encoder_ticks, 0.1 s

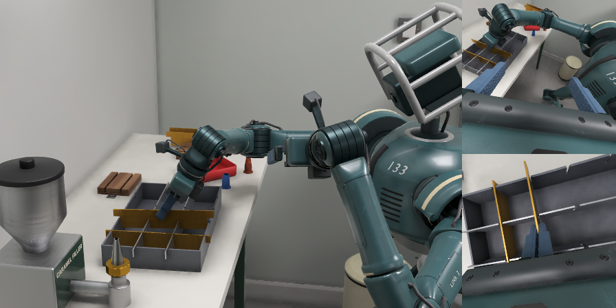R joints 84 27 -70 90 -127 98 71, 595 -142 67, 51 -14 -85, -28 -96 0, 2. L joints 70 48 -16 112 -54 89 -17, 349 146 294, 1 -90 -45, -100 1 -5, 110. Torso joints 265. Base. Camera 674 1238 713, -16 -93 -34, -99 17 1
3007,2358,1247,3073,608,3160,2852,2,2850,2591,1862,3317,1434,3058,1854,110,265,0,0,2048

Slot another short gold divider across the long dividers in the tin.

2999,2362,1237,3089,587,3152,2864,0,2850,2591,1862,3316,1434,3058,1853,110,265,0,0,2048
